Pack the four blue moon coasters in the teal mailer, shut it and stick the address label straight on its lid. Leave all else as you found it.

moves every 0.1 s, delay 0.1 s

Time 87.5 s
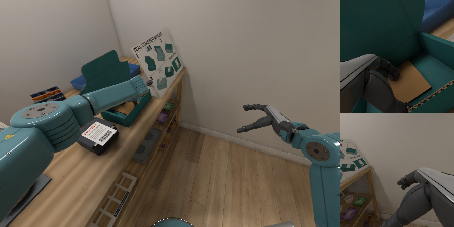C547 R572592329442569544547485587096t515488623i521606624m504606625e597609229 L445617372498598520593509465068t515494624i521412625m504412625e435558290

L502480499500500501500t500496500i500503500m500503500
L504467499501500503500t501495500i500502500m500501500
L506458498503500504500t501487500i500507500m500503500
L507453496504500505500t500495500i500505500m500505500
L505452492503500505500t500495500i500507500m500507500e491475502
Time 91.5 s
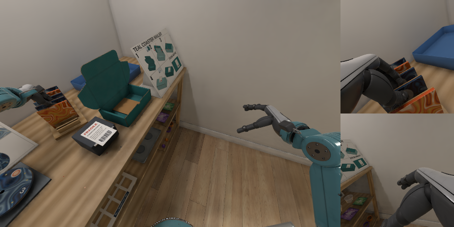C547 R572591328442569544547485587096t515488623i521606624m504606625e597609229 L369593349505592538571524434013t516467625i521439626m504439626e373545242

L500505500t500494500i500506500m500506500
Lt500494500i500506500m500505500
Lt499499500i500501500m500505500
Li500501499
Lt501486495i499510496m500503498
Lt502475490i499516494m500506496
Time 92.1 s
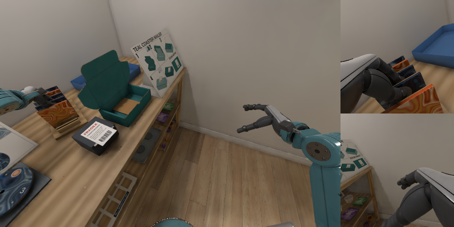C547 R572591328442569544547485587096t515488623i521606624m504606625e597609229 L369594349505592538571524433005t515464625i521444626m504445626e373545242

Lt503468485i498520491m501509495
Li498520491
Lt503470486
L500496501
L500489501
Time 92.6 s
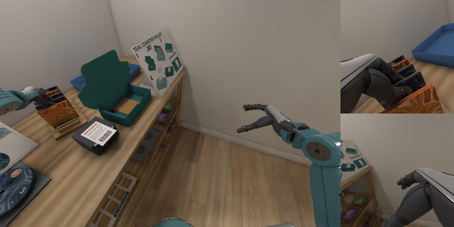C547 R572591328442569544547485587096t515488623i521606624m504606625e597609229 L369595349505592538571524434001t516461625i523445626m505445625e373545242

L500477500
L500465500
L500455500e499484498
L500450500e500482500
L502448498e500483498
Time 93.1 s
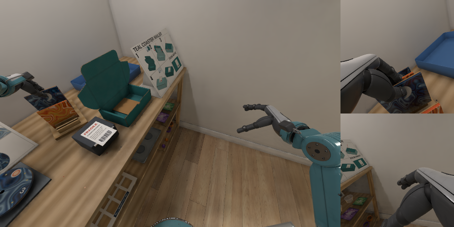C547 R572591328442569544547484587096t515488623i521606624m504606625e597609229 L369576349505592538571524434001t516461625i522445626m505445625e373539241

L505450495499500499500
L513455489497500497500
L522462481495499494500
L529467475494499493500
L533469473494498493500
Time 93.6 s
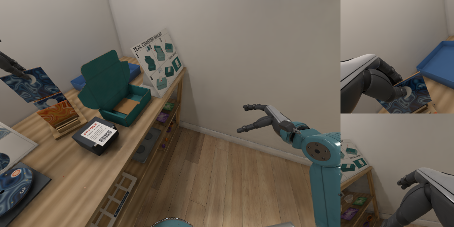C547 R572591328442569544547485587096t515488623i521606624m504606625e597609229 L376555343510593534573517433001t516461625i522445626m505445625e373533240

L536470475493498493500
L539472478493498493500
L543476484493497494500e509481513
L546480490494495496500e513480521
L549488499496494499500e518480528
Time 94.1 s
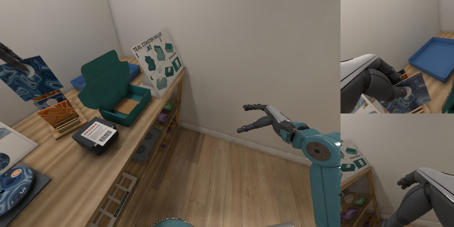C547 R572591328442569544547484587096t515488623i521606624m504606625e597609230 L396541332519595525577501436001t516461625i522445626m505445625e375526243

L550497510498494503500e522483533
L549507518500494506500
L546515524503494509500
L542522527505494511500
L539526528506494512500
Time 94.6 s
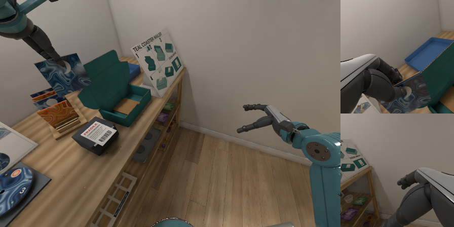C547 R572591328442569544547485587096t515488623i521606624m504606625e597609229 L421543340507596527583509445001t516461625i522445626m505445625e387519260

L537528528507494512500e540503537
L535529528508494513500e542505534
L534531528509494514500t505470486m500510495e546510533
L535532527510495514500e551516532
L535533526510495515500e554521528
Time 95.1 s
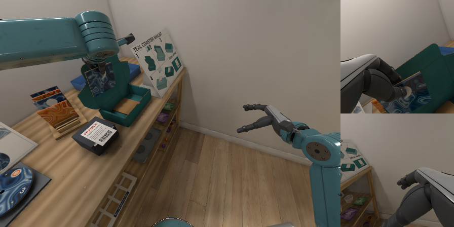C548 R572591328442569544547485587096t515488623i521606624m504606625e597608229 L440560357478589540582538458001t516461625i522445626m505445625e413523283

L534533525511495515500e558524524
L530531521510495513500
L525526517508496511500
L517516511506498507500
L508507505503499504500
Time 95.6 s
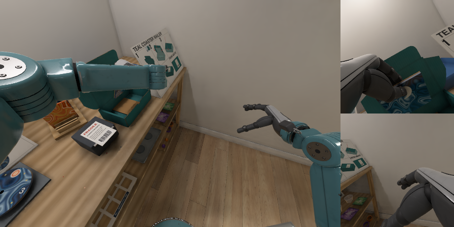C548 R572591328442569544547485587096t515488623i521606624m504606625e597608229 L453573368457576549575560471001t516461625i522445626m504445625e436533292

hold
L499499500500500500500
hold
L498501500
L490508504
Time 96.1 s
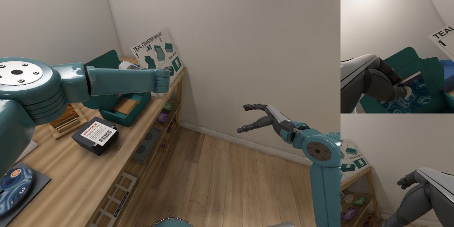C547 R572591328442569544547485587096t515488623i521606624m504606625e597608230 L454574368456575550574562473001t516461625i522445626m504445625e440536292

L480517508500499499500
L472526511500499498500
L471532512500499498500e490517499
L477535509e495519499
L486534505e501520500
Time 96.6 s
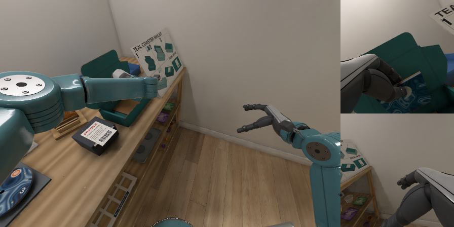C547 R572591328442569544547484587096t515488623i521606624m504606625e597609229 L441588373457576549576560474001t516461625i522445626m504445625e435544292

L492529503e503517500
L496520502t504477490i498515493m500507496
L500512500t501492498i499505498m500503499
L502506499499501499500t500501500i500499500m500499500
L503503498498501498500t500501500i500499500
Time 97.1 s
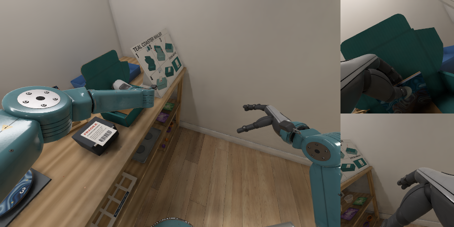C547 R572591328442569544547485587096t515488623i521606624m504606625e597609229 L439598374457576549576560474003t516463625i523445626m504445625e436550292

L503503498498501498500t500499500
L504504498498500497500t500499500
L504505498497499496500t500501499i500498500m500498500
L504505499496499495500t500507499i499492500m500491500
L504506499496499494500t500501499i499498500m500497500
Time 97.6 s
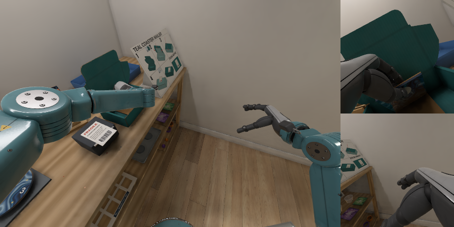C547 R572591328442569544547485587096t515488623i521606624m504606625e597609229 L441600373462580546579554471007t516465625i523443626m504443625e436550292

L504507499496499494500t499506499i499495500m500495500
L503507499495499494500i499498500
L502507500495500493500t499509499i499492500m500492500
L502507500495499493500t500504499i500497500m500497500
L502508499495499493500t500508499i500493500m500493500
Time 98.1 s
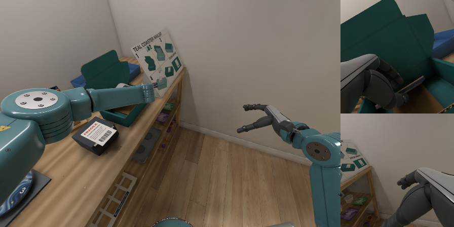C547 R572591328442569544547485587096t515488623i521606624m504606625e597609229 L443604373471588538585542468026t515475624i521435626m504434625e436551292

L502509499495499493500i500497500m500497500
L500509500495499493500t500510500i500492500m500492500
L500509501494499492500t500506500i500496500m500496500
L500508501495500493500t501509500i500492500m500492500
L501509500495500494500t501505500i500496500m500496500
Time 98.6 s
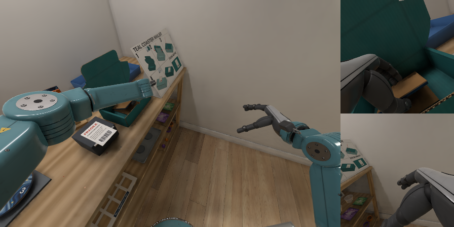C547 R572591328442569544547485587096t515488623i521606624m504606625e597609229 L444609372483594529590527467044t515486623i521427626m504426625e436552291

L500509500496499494500t501508500i500492500m500492500
L500509500496500495500t500504500i500496500m500497500
L499507501497500495500t500507500i500493500m500493500
L499506500497500495500t500501501m500496500
L500504500498500496500i500494500m500494500
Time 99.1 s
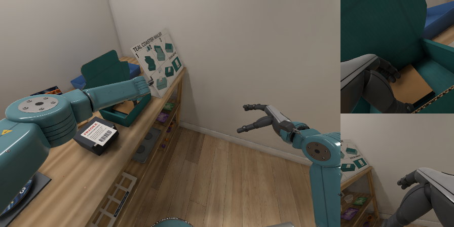C547 R572591328442569544547485587096t515488623i521606624m504606625e597609229 L445614372492597523593516466063t515495623i521417626m504417625e436554291

L500502500498500496500t500499501i500496500m500496500
L500502500498500497500i500497500
L500501500499500497500m500498500
hold
L500500500
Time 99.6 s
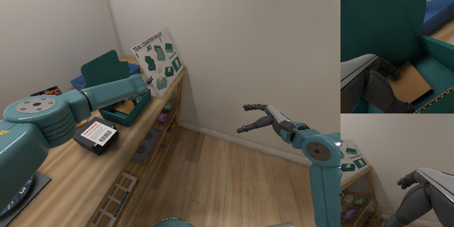C547 R572591328442569544547485587096t515488623i521606624m504606625e597609229 L445615372498598520593509465068t515495625i521412626m504412625e435554291

hold
hold
L501490500500500501500t500499500i500499500
L502479499t500493500i500503500m500502500e498486502
L504466498501500503500t500499500i500500499e496478502
L506457497503500505500t500496500i500505500m500505500
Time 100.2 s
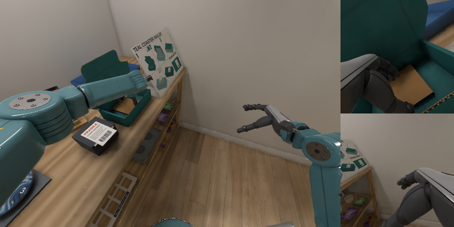C547 R572592328442569544547485587096t515488623i521606624m504606625e597609229 L445609372497598520593510465064t515492625i521413626m504412625e434552291

L506452494503500506500t500496500i500504500m500505500
L504452489503500505500t500494500i500508500m500507500
L497457479502500501500t500490500i500511500m500511500
L489462469501501498500t500490500i500512500m500512500e461474490
L482466463500501496500t500490500i500512500m500512500
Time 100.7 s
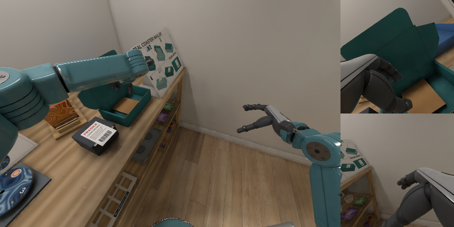C548 R572592328442569544547485587096t515488623i521606624m504606625e597609229 L445584363491596526592518465042t515482625i521426626m504426626e423536289

L479468460500501494500t500490500i500511500m500512500
L476470461500501493500t500490500i500506500m500506500
L473470462500502493500t500496500i500504500m500505500e456479472
L469471465500502493500t500497499m500501499e457475466
L464473469500503493500t500494498i500506499m500504499
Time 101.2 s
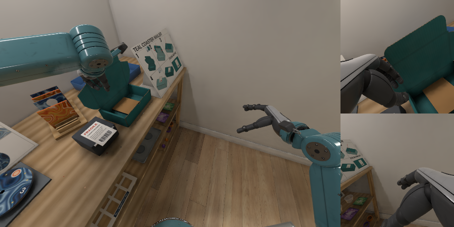C547 R572592328442569544547485587096t515488623i521606624m504606625e597609229 L435569345501596528592509463021t515472625i521436626m504436626e403528279

L457478477500504493500t500498500i500501500m500501500
L451484487501505494500t500497500i500502499m500501500
L449494499502506496500t500501501i500498500m500499500
L448502510503506498500m500499500
L450510517503506500500
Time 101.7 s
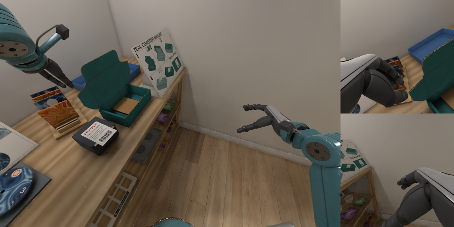C547 R572592328442569544547485587096t515488623i521606624m504606625e597609229 L409561338514594530589501454016t515469624i521438625m504438625e380528255

L452515521504506501500
L454519523504507503500
L455520524504507504500
L455522523504507505500
L455523521505508507500
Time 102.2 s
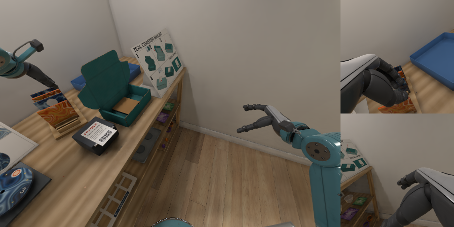C547 R572592328442569544547485587096t515488623i521606624m504606625e597609229 L384570350513593534582509443017t515469625i521438625m504437625e376536249

L455524517505508508500e497509495
L455524514504508508500
L461521510503507508500
L470517507503506507500
L483509503
